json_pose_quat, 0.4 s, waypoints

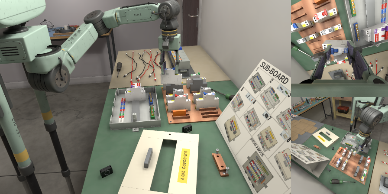R 695 135 156, 0 0 -100, -95 32 0, 43. Base. Camera 587 -812 527, -1 88 -47, 100 -3 -6
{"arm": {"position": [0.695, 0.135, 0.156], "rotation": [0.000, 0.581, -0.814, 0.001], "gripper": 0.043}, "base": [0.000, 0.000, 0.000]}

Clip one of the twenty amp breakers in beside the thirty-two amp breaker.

{"arm": {"position": [0.652, 0.131, 0.182], "rotation": [0.003, 0.233, -0.972, 0.001], "gripper": 0.034}}
